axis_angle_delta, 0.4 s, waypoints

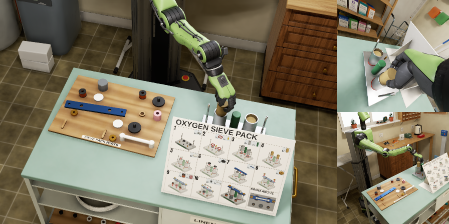R 740 -50 169, 1 -2 -100, 96 26 1, 35, tips 15 21 124, 23 71 125, 6 71 125, -10 43 56. Base. Camera 1705 -696 1500, -58 25 -78, 35 94 4

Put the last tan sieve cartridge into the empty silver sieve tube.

position: 0.0 0.0 -2.6; rotation: 0.52 0.56 -0.65 1.0; gripper: 2.1; thumb: 0.1 1.5 -0.3; index: -0.1 -0.6 -0.1; middle: 0.0 -0.7 -0.1; ring: 0.0 -0.1 0.0
base: 0.0 0.0 0.0
